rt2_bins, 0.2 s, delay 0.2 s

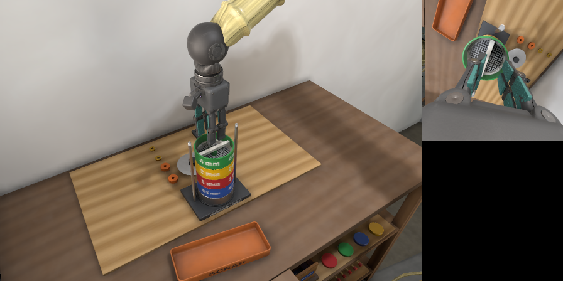R 681 -261 243, 1 0 -100, 74 -67 1, 35. Base. Camera 552 348 748, 16 -74 -65, -98 -18 -3

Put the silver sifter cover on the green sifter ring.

0 148 105 114 129 128 145 148 128 128 128
